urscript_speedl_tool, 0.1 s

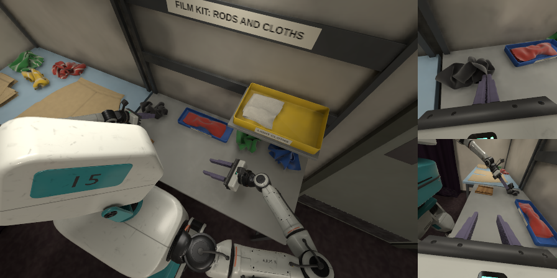R -5 836 324, -80 42 42, 47 1 88, 55. L -352 922 689, 58 63 51, 76 -20 -62, 2. Base. Camera 973, -1 87 49, 100 1 0

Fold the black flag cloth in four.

speedl(in_tool([0.000, 0.000, 0.000, 0.00, 0.00, 0.00]), a=5) # right
rq_move(145) # right
speedl(in_tool([0.048, 0.021, -0.051, 0.03, -0.17, 0.15]), a=5) # left
rq_move(255) # left
set_base([0.000, 0.000, 0.00])
